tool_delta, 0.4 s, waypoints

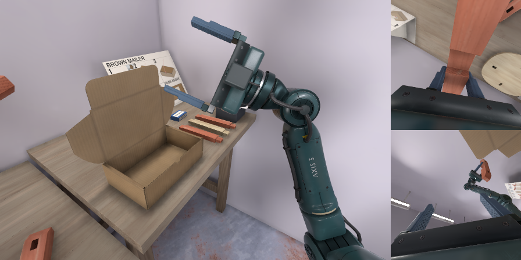R -18 61 346, -91 -35 21, -40 85 -35, 110. L -491 126 389, -4 94 35, -39 31 -87, 44. Base. Camera 469, 0 51 86, 100 0 0

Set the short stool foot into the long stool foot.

R475522484496480484500 L608427427537513512490 B500500500
